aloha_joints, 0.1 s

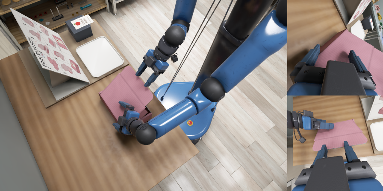R joints -40 7 127 -23 -101 27, 476 0 1124, 62 1 -79, 2 -100 0, 55. L joints 0 29 64 52 -86 -39, 631 40 1008, 10 -78 -62, -66 -51 55, 94. Torso joints 801. Base. Camera 743 372 1866, -27 -36 -89, -83 56 2
[-0.003, 0.512, 1.111, 0.900, -1.503, -0.683, 1.00, -0.691, 0.115, 2.211, -0.404, -1.759, 0.477, 0.58, 0.801, 0.000, 0.000, 0.000]

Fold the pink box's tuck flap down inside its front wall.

[-0.003, 0.511, 1.113, 0.899, -1.503, -0.683, 1.00, -0.691, 0.085, 2.191, -0.399, -1.711, 0.495, 0.58, 0.801, 0.000, 0.000, 0.000]
